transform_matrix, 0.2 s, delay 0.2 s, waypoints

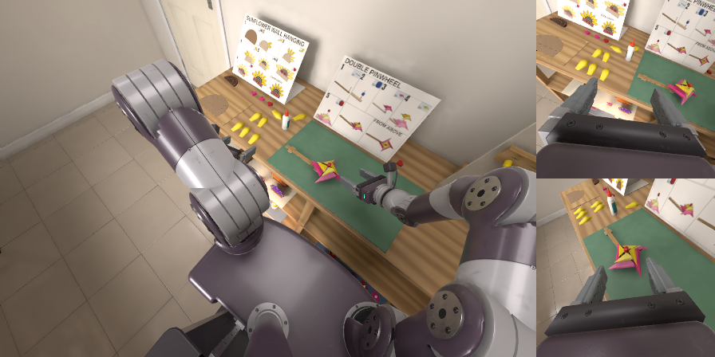R 452 18 170, 41 72 -56, 87 -49 0, 70. L 288 391 222, 86 12 -50, 16 -99 4, 94. Base. Camera -7 41 796, 38 29 -88, 61 -79 0
right matrix: 0.272 0.872 0.407 0.452 0.487 -0.490 0.723 0.018 0.830 0.002 -0.557 0.170; gripper: 0.070
left matrix: 0.486 0.163 0.859 0.288 0.118 -0.986 0.120 0.391 0.866 0.043 -0.498 0.222; gripper: 0.094
base: 0.000 0.000 0.000

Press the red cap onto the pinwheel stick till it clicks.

done
